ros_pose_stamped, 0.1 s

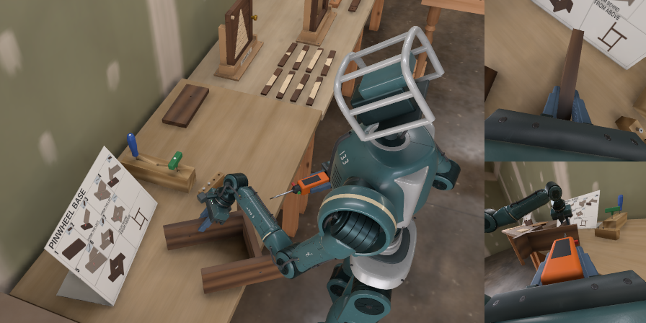R 252 -195 903, 71 71 -2, 71 -71 3, 42. L 539 86 890, 48 32 -82, 57 -82 1, 22. Base. Camera 7 1010 2240, 27 -65 -71, -93 -36 -2
right_pose: {position: {x: 0.2525, y: -0.1951, z: 0.9035}, orientation: {x: -0.655, y: -0.283, z: -0.652, w: 0.258}}
right_gripper: {position: 0.0417}
left_pose: {position: {x: 0.5392, y: 0.0864, z: 0.8897}, orientation: {x: -0.910, y: -0.286, z: -0.290, w: 0.086}}
left_gripper: {position: 0.0217}
base: {forward: 0.0000, left: 0.0000, turn_left: 0.000}

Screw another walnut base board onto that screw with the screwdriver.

right_pose: {position: {x: 0.2271, y: -0.2189, z: 0.9424}, orientation: {x: -0.656, y: -0.276, z: -0.651, w: 0.265}}
right_gripper: {position: 0.0317}
left_pose: {position: {x: 0.5276, y: 0.0736, z: 0.8888}, orientation: {x: -0.931, y: -0.209, z: -0.292, w: 0.063}}
left_gripper: {position: 0.0008}
base: {forward: 0.0001, left: 0.0000, turn_left: 0.000}
